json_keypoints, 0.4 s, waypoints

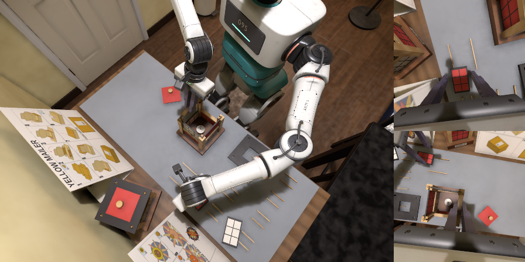R 436 89 200, 20 5 -98, 24 -97 0, 13. L 603 337 62, 1 -9 -100, -99 -14 0, 74. Base. Camera 601 396 894, -18 -29 -94, -83 56 -1
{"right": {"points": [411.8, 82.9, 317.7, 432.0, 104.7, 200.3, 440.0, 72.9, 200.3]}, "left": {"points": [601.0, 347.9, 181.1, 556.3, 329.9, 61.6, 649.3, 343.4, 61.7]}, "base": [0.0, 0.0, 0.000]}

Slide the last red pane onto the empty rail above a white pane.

{"right": {"points": [412.4, 83.3, 293.8, 433.3, 102.2, 176.4, 439.8, 76.1, 176.4]}, "left": {"points": [601.5, 348.5, 143.3, 556.8, 330.5, 23.7, 649.8, 344.1, 23.9]}}
